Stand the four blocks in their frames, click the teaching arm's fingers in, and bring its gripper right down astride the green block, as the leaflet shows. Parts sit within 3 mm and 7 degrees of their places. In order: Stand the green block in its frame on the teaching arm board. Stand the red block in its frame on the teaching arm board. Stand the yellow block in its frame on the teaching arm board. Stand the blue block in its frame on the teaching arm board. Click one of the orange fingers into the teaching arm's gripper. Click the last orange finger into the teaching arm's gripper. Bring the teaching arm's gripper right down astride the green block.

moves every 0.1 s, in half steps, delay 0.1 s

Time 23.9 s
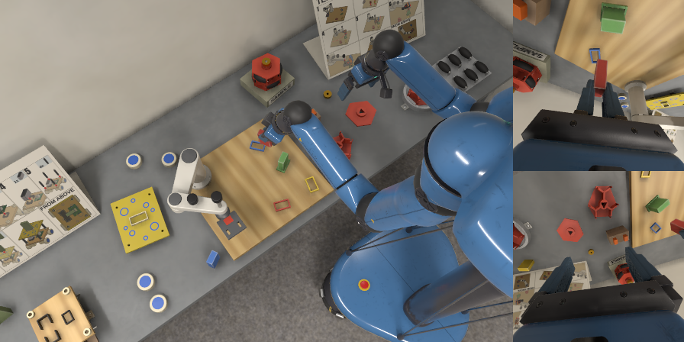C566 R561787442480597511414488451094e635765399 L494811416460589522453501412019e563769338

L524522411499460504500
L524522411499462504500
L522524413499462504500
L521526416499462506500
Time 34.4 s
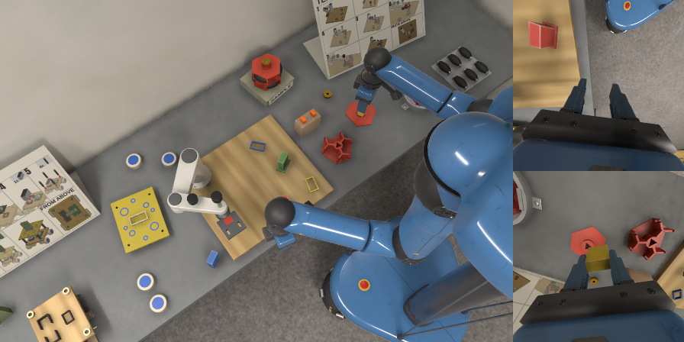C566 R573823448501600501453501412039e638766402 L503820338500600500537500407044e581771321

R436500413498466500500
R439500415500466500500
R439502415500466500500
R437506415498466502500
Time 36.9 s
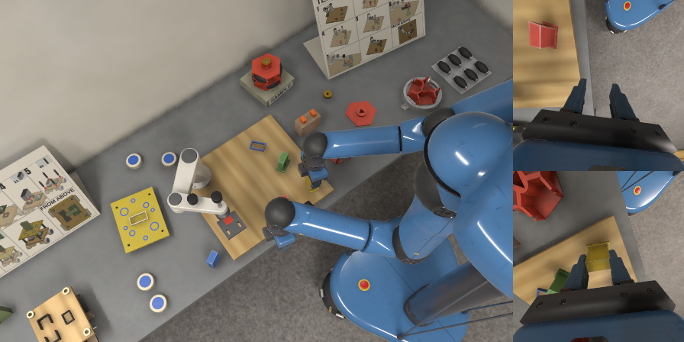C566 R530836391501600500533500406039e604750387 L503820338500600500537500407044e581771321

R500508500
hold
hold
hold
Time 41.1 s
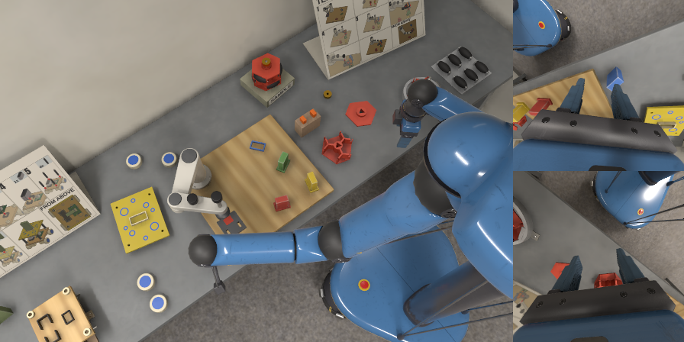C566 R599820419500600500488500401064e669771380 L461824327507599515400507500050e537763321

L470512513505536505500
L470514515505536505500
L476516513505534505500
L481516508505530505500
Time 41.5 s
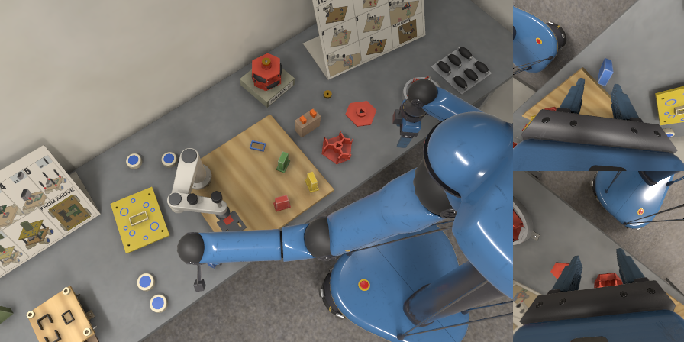C566 R599820419500600500488500401064e669771380 L454827330508598516404503528050e529759322

L489514504505524503500
L495510503503516503500
L498506500500508502500
hold
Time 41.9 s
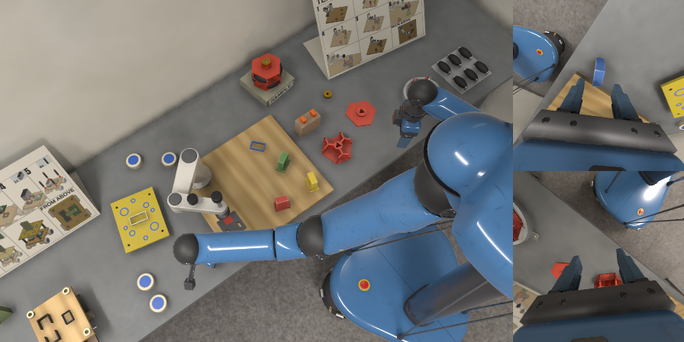C566 R599820419500600500488500401064e669771380 L452830331509598518410500543050e525757322

hold
hold
hold
L502522498500498500500
L503542497500496500500
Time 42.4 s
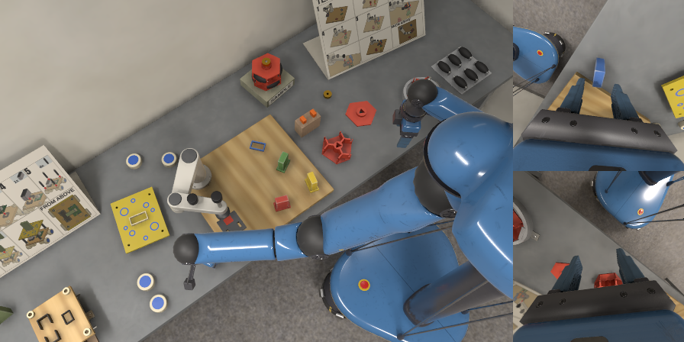C566 R599820419500600500488500401064e669771380 L452831331509598518410500544050e525757322

L502544498
L500534498500498502500
L500518500
hold
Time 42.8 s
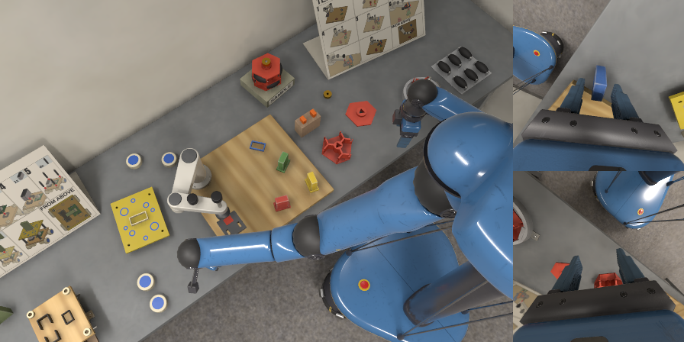C566 R599820419500600500488500401064e669771380 L452840330508598518409500542050e522755321

hold
hold
L500500500
L500500500500500500460
L500500500500500500460
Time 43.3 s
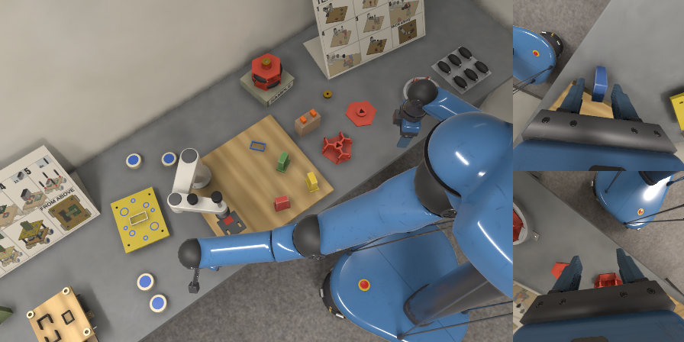C566 R600820419500600500488500401064e669771380 L452840330508598518409500542050e522755321

L500500500500500500460
hold
hold
L500500500500500500461
hold
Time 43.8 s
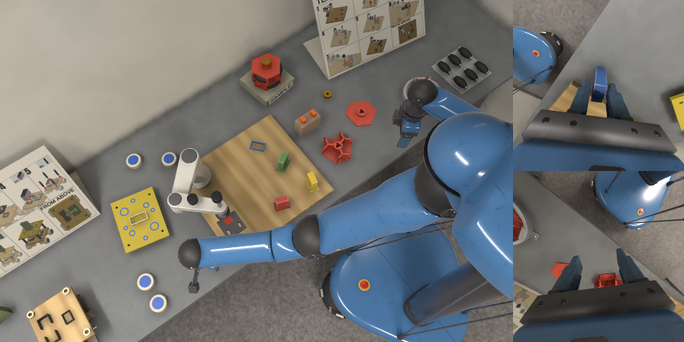C566 R599820419500600500488500401064e669771380 L452840330508598518409500542024e522755321

hold
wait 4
L500488500
L500472500
L500442500500496502500
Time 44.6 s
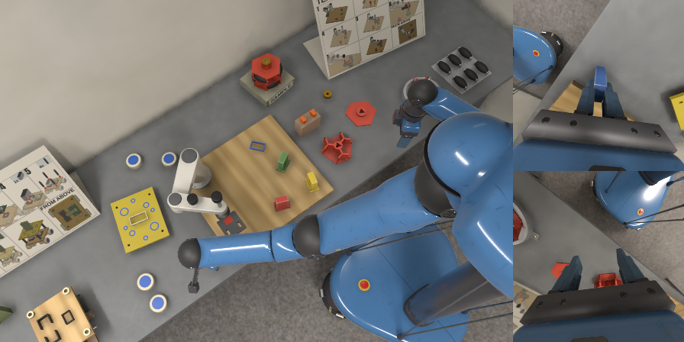C566 R599820419500600500488500401064e669771380 L452839330508598518409500542019e523755321

L500414500499492504500
L500398500499490504500
L500392500499488504500
L508390507500484502500
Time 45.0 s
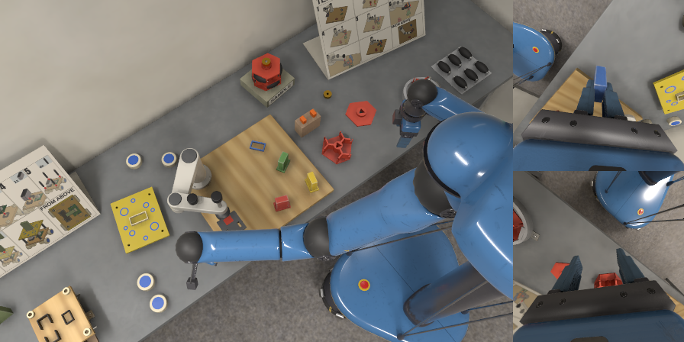C566 R599820419500600500488500401064e669771380 L452822330504598518407497537019e529759322

L519396514500482502500
L541416530500476502500
L565440547500470500500
L582466558500468500500
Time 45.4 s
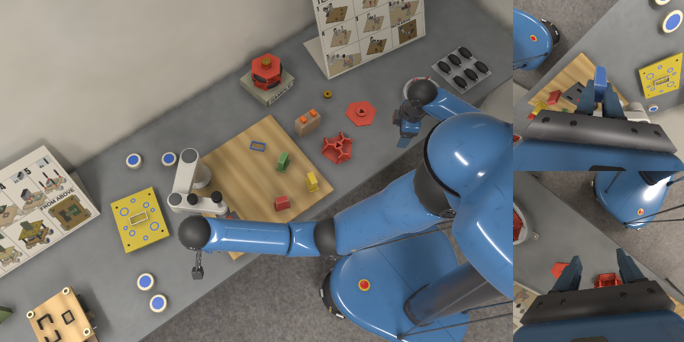C566 R599820419500600500488500401064e669771380 L456800334498598517403494523019e535762323

L591488562502470498500
L594498564502470498500
L592500566502468498500
L590502567503468497500
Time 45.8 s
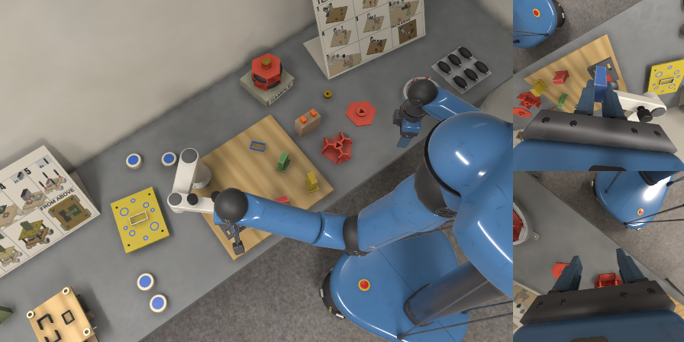C566 R600820420500600500488500401064e669771380 L473796345494598517400494502019e552768326

L588502567503468497500
L580500577503466497500
L564500589503464497500
L536502601502464498500
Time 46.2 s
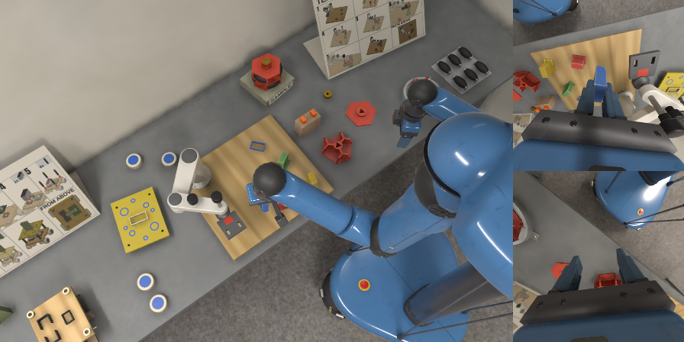C566 R599820419500600500488500401064e669771380 L494796362491598516404495474019e567771325

L509502609502466498500
R498500500 L487502611501466496500
L475500610501468496500
L468500609502468498500
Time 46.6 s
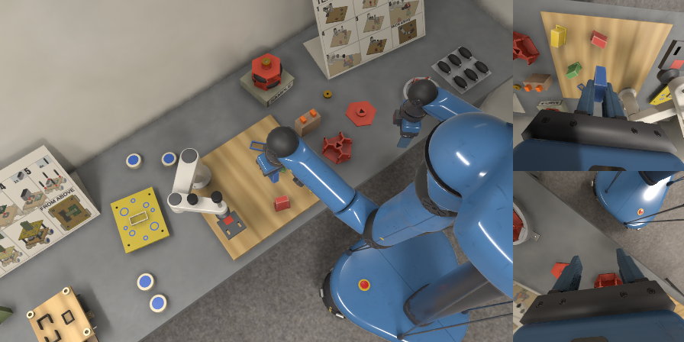C566 R600820419500600500488500401064e669771380 L498796385488598513414496449019e562770332

L468500609502468498500
L471500611502468498500
L470506607502468500500
L472526596502464502500
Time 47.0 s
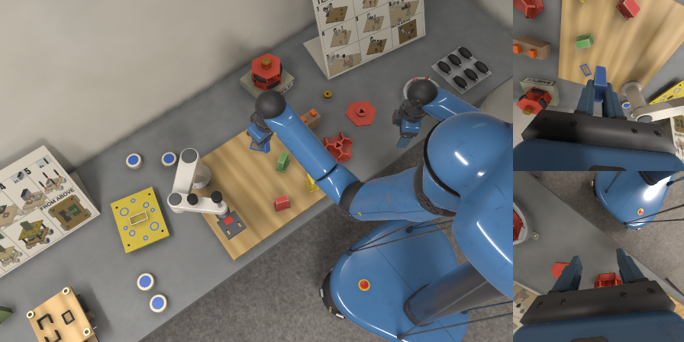C566 R599820419500600500488500401064e669771380 L492796406488599510427498432019e550764348

L475550583502462502500
L484576557502462502500
L490596531504464501500
L494604511505468503500
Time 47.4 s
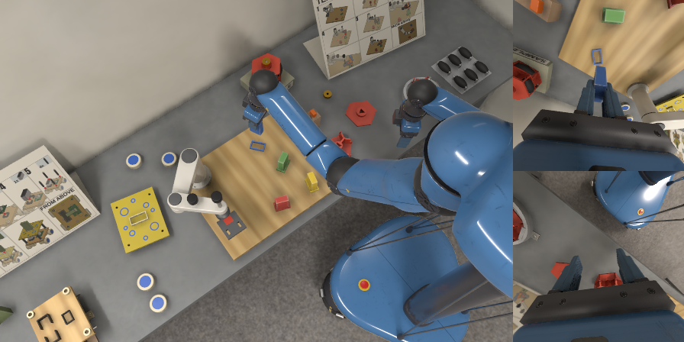C566 R599820420500600500488500401064e669771380 L486807426485599506451498413019e544757360

L498600502505472505500
L500580500503478503500
L500554498502484502500
L500526500
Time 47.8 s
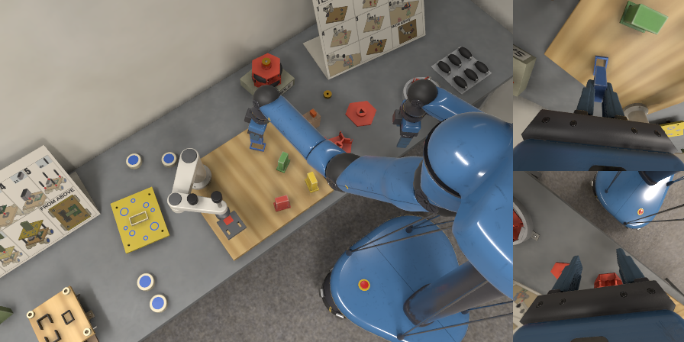C566 R599820419500600500488500401064e669771380 L485828428482598505471499404019e544756362

L502508500
hold
hold
hold
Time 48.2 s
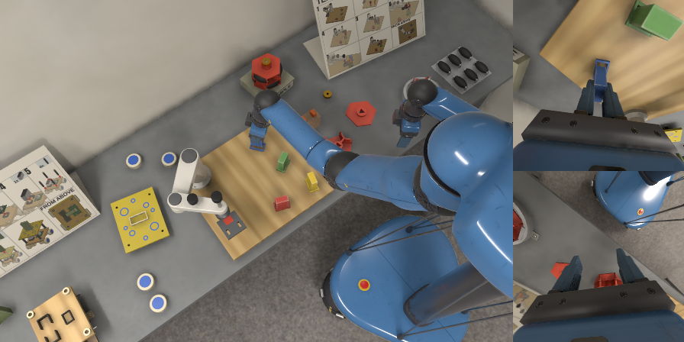C566 R599820419500600500488500401064e669771380 L485831428481598505474500403019e544756362

L500500500
hold
hold
hold
L502504498
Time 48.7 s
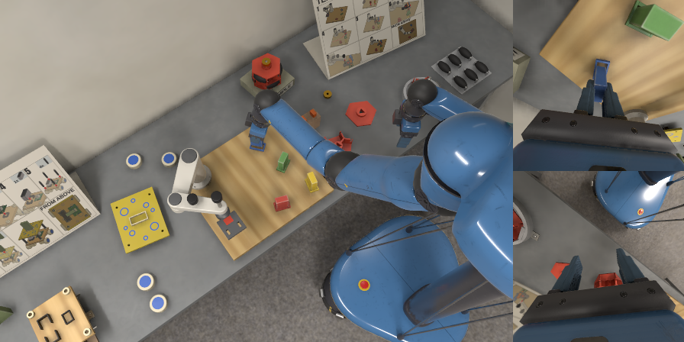C566 R599820419500600500488500401064e669771380 L485832428481598505474500404019e544756362

L501512496
L501516496
L500514498
L500512500
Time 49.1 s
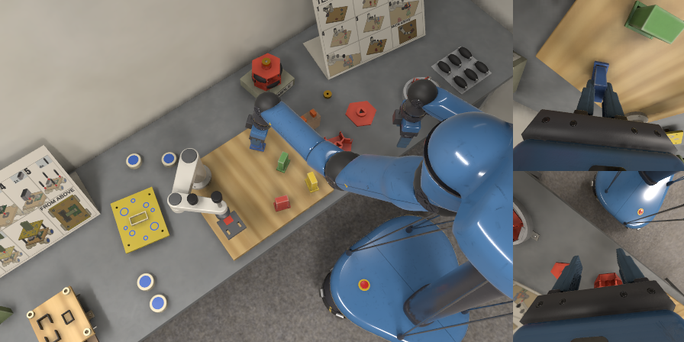C566 R599820419500600500488500401064e669771380 L486834427481598505474500404019e544756362

L500512500
hold
hold
hold
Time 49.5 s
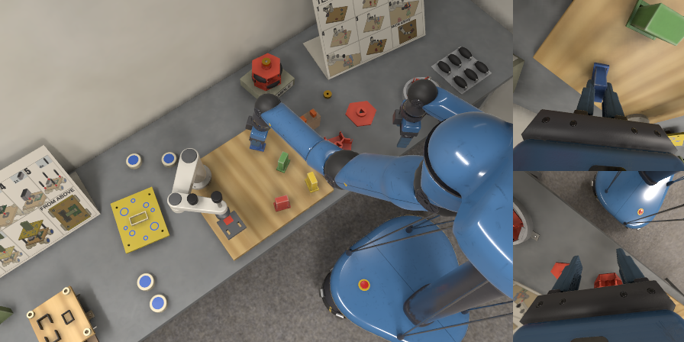C566 R600820419500600500488500401064e669771380 L485836427481598505474500404019e543755363

hold
L502504500500500500525
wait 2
L500502500
hold
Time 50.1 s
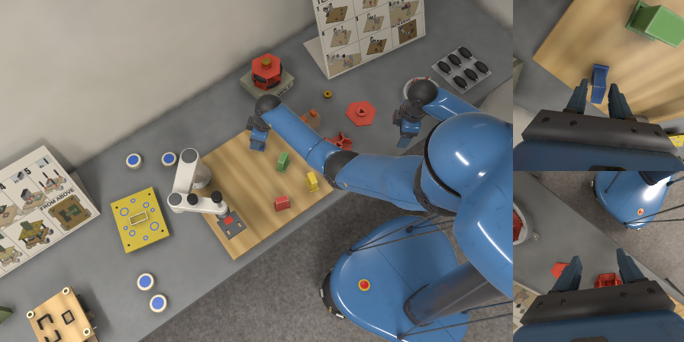C566 R600820419500600500488500401064e669771380 L486836427481598505474500404039e543756363

hold
hold
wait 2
L500472500
L502450502500500500488
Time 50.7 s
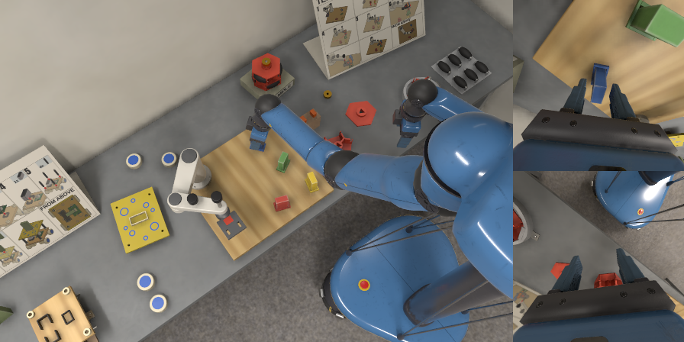C566 R599820419500600500488500401064e669771380 L486836427481598505474500404044e543756363

L520454508500510500500
L540468514502522502500
L554474523505530503500
L565476527505534505500
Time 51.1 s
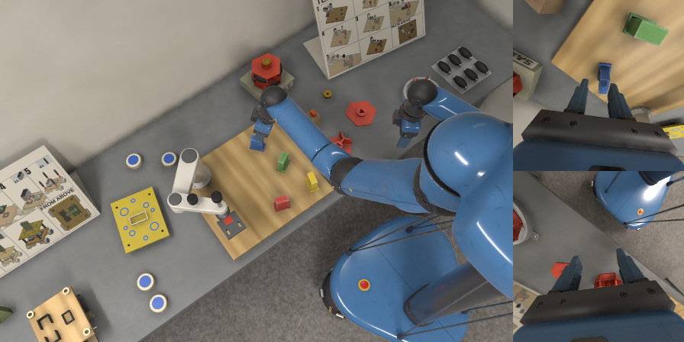C566 R599820419500600500488500401064e669771380 L491826429481598509463501407032e547759360

L572480530505536505500
L574486529505538505500
L572492530505536505500
L572498530504536507500
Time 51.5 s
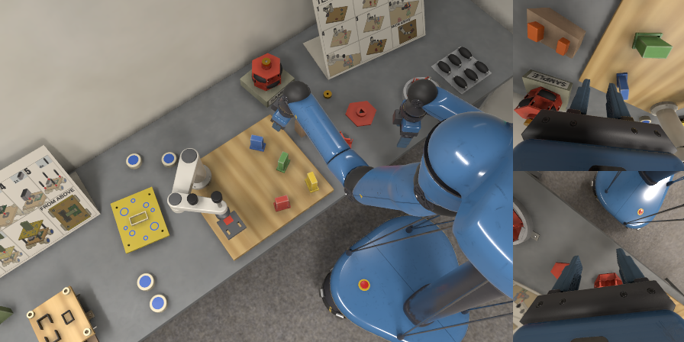C566 R599820419500600500488500401064e669771380 L507822436481596518439503421032e556763355

L570504530504536509500
L563508527506532507500
L549508520505524505500
L534506515503516503500
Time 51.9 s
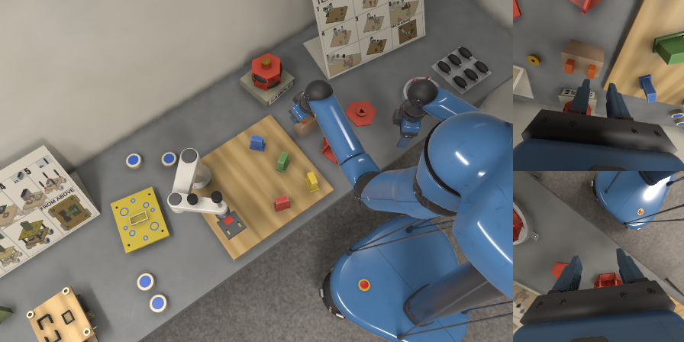C566 R599820419500600500488500401064e669771380 L522823442480594526421501439032e562765352

L516504507500508502500
L504502501
hold
hold
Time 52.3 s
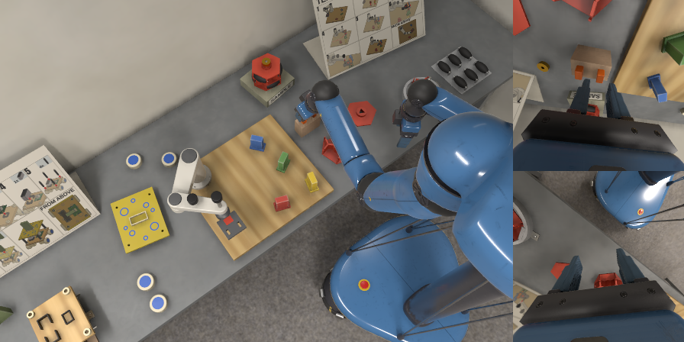C566 R599820419500600500488500401064e669771380 L525824443480594528418500443032e563766352

hold
hold
hold
L498498500
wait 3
L500518498
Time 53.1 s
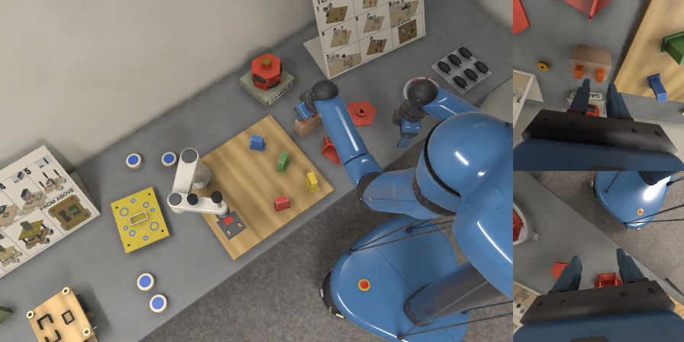C566 R599820419500600500488500401064e669771380 L525824443481594528418500443032e563765352

L498534498
L498536498
L500528500
L500516500
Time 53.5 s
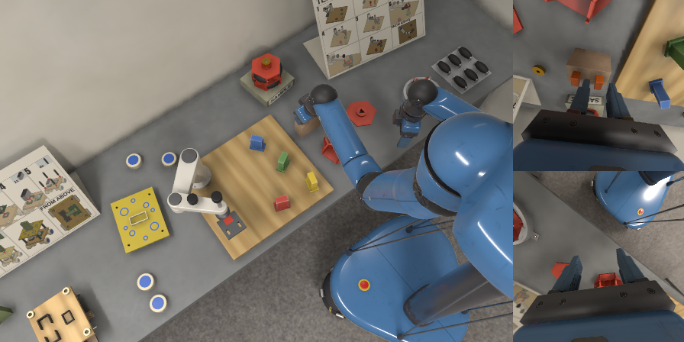C566 R599820419500600500488500401064e669771380 L524829443481594528418500443032e563765352

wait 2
L502500500500500500468
hold
L500500500
hold
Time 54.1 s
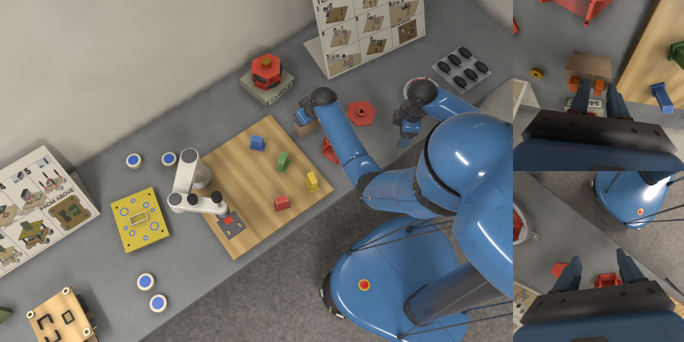C566 R599820419500600500488500401064e669771380 L524832443481594528418500443032e563765353

hold
hold
hold
hold
L500462498
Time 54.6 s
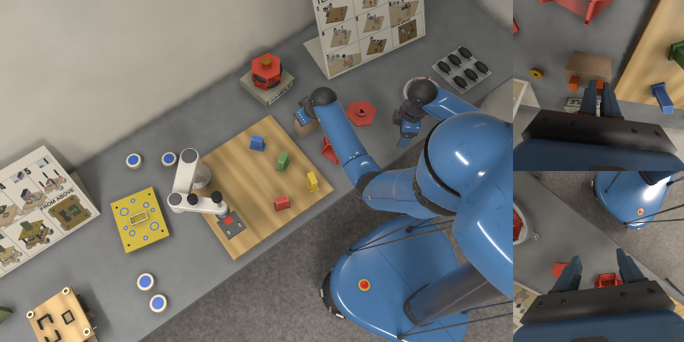C566 R599820419500600500488500401064e669771380 L524832443481594528418500443013e563765353

L500428498
L500418500
L497424495
L484448473
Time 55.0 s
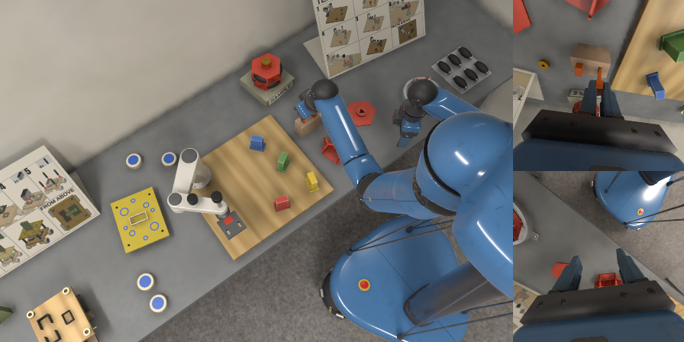C566 R599820419500600500488500401064e669771380 L524820443481594528418500443013e563766352

L470474445
L458480421
L452478408
L451474404
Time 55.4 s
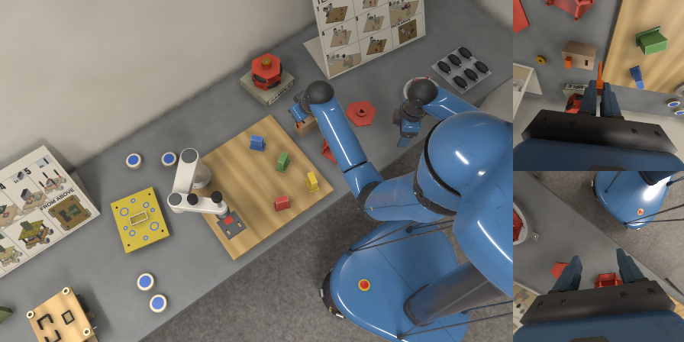C566 R600820420500600500488500401064e669771380 L520812435481594528418500443013e564768344

L451472404
L451468406
L452466408
L450466409
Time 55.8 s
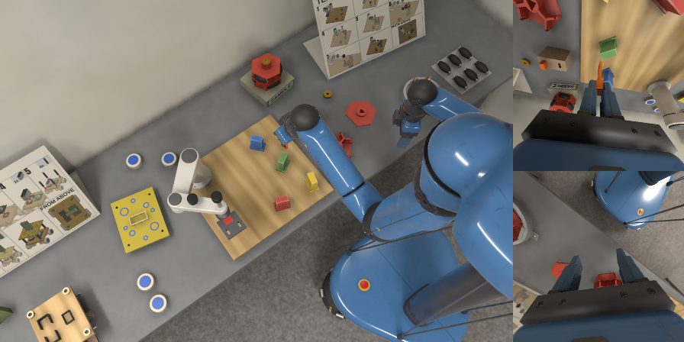C566 R599820419500600500488500401064e669771380 L508805411481594529418501443013e566770333

L449464407
L449462407
L451464406
L451470404
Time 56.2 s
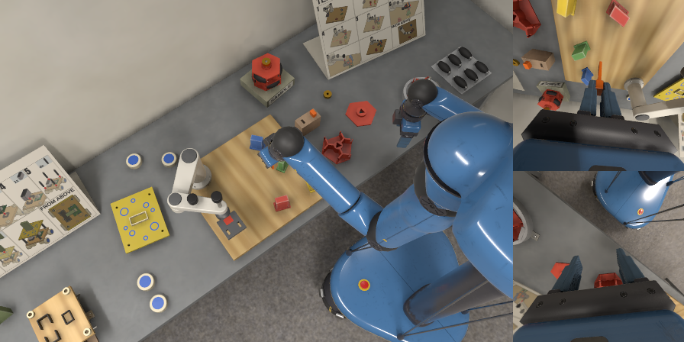C566 R599820419500600500488500401064e669771380 L497797391481594529418501443013e567771328

L449476405
L448484403
L448490403
L447500405
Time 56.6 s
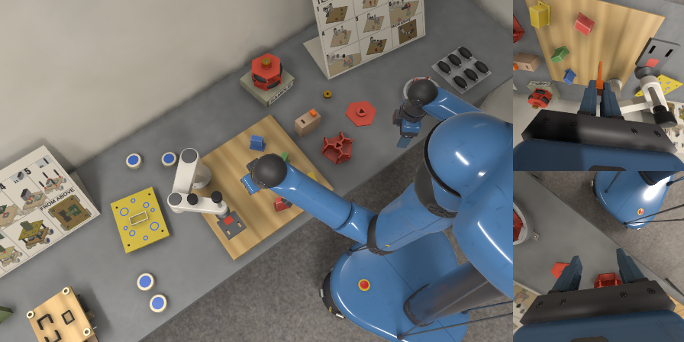C566 R599820419500600500488500401064e669771380 L486791369481594529418501443013e564770326

L450506411
L463508430
L476504454
L487502476
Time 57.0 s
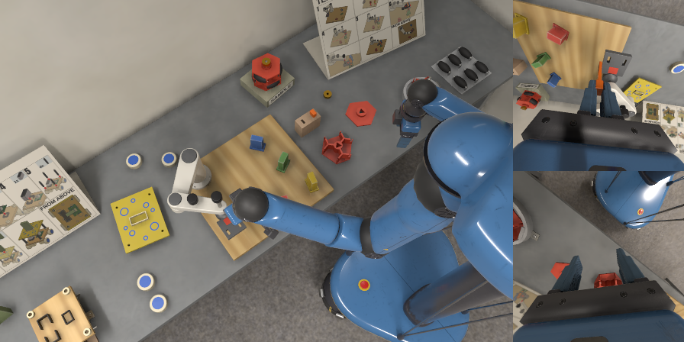C566 R599820419500600500488500401064e669771380 L476792352481594529418501443013e559770325

hold
L500500500
hold
hold
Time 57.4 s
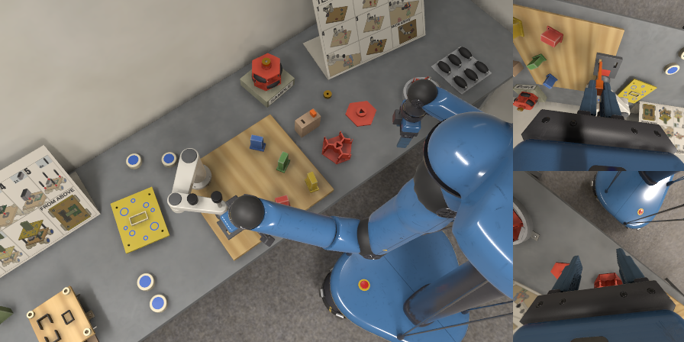C566 R599820419500600500488500401064e669771380 L474792348481594528418500443013e558770324

hold
hold
L500504502
L500508502
L500510502
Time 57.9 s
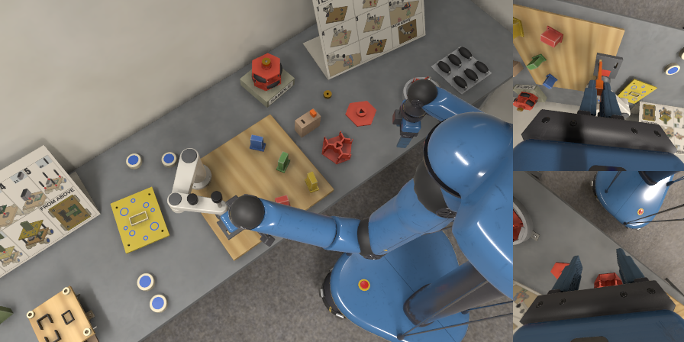C566 R599820419500600500488500401064e669771380 L474793348481594528418500443013e558770324

L500510500
L500510500
L500508500
L500504500
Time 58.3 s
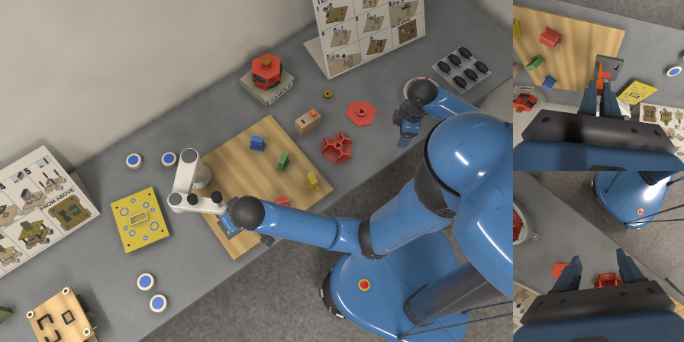C566 R599820419500600500488500401064e669771380 L474795348481594528418500443013e559770324

hold
hold
L500526500
L500554500498500500500
L502560500
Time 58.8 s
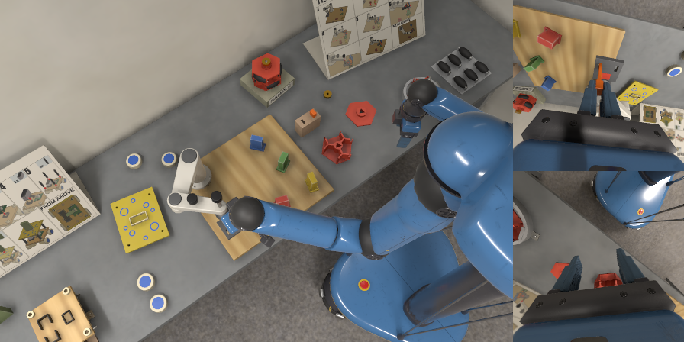C566 R599820419500600500488500401064e669771380 L474796348481594528418500443013e560770324

L500552500
L500538500500498502500
L502522500
hold
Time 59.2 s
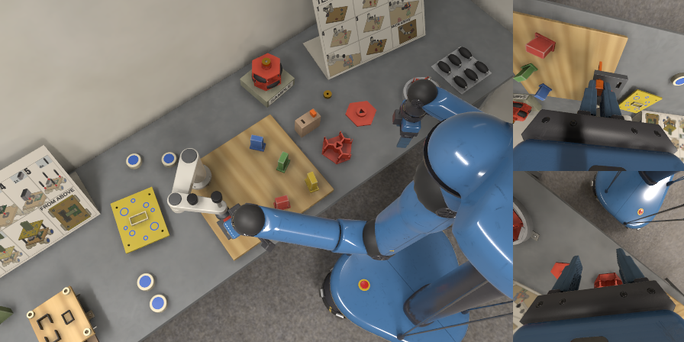C566 R599820419500600500488500401064e669771380 L474810348480594527418499443013e563770324

L500506500
hold
hold
L500504500
L500502500500500500515
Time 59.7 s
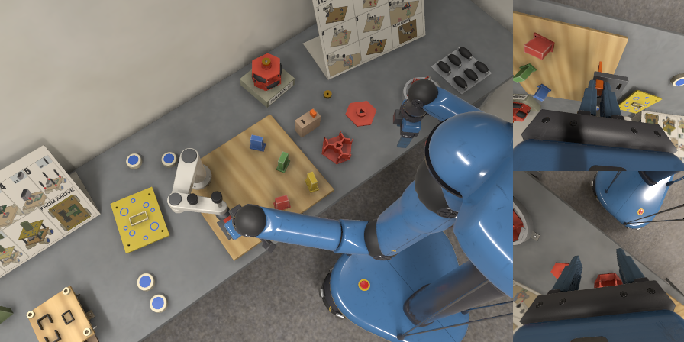C566 R600820419500600500488500401064e669771380 L474810348480594528418499443013e564770324

hold
hold
hold
hold
